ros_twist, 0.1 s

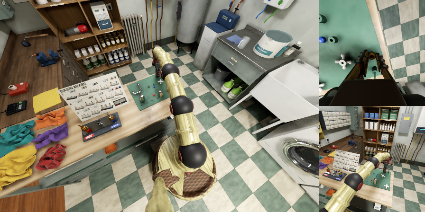R 860 -144 29, -1 0 -100, 98 -18 -1, 25. Base. Camera 45 164 860, 46 -19 -87, -38 -93 0

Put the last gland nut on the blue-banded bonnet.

twist: {linear: {x: -0.028, y: 0.045, z: 0.029}, angular: {x: 0.01, y: 0.02, z: 0.13}}
gripper: {position: 0.015}
cmd_vel: {linear: {x: 0.000, y: 0.000}, angular: {z: 0.00}}
